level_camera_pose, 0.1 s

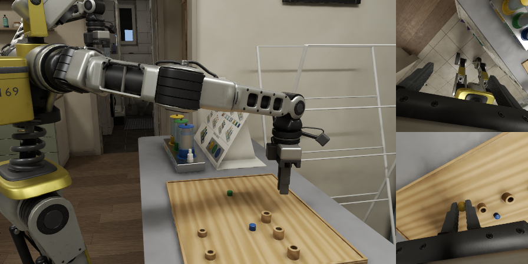R 214 336 738, 0 100 0, -3 0 -100, 15. L -380 53 1236, 0 100 0, 71 0 -70, 110. Base. Camera 414, 0 25 97, 100 0 0
R554584434500600500497500400015 L405513559500600500571500430110 B500500500

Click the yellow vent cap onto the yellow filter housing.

R547580446500600500508500400000
